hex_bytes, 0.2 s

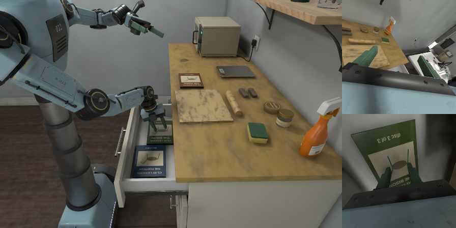R -53 681 900, 33 94 1, 94 -33 2, 43. L -78 236 990, 73 23 -64, -56 -33 -76, 110. Camera 1477, 0 55 83, 100 0 0

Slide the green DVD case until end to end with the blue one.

7F470C7DD9958088019978007FF800800800800000
